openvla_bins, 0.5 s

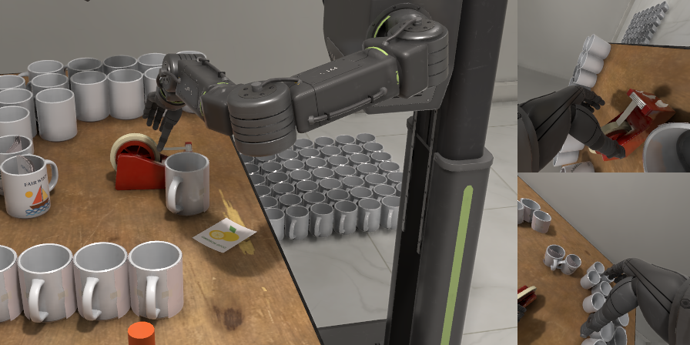R -280 -343 1658, -2 88 48, -98 9 -20, 81, tips 13 -10 103, 18 89 104, 3 90 105, -11 90 102, -24 88 86. L -191 -72 1677, -36 84 42, 10 48 -87, 75, tips 13 4 104, 18 -83 105, 4 -83 106, -10 -83 102, -23 -82 89. Camera 1654, 2 -88 -48

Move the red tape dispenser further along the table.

128 128 128 128 128 128 255 128 128 128 128 128 128 128 128 128 128 128 128 128 128 128 124 158 144 128 128 128 235 128 128 128 128 128 128 128 128 128 128 128 128 128 128 128
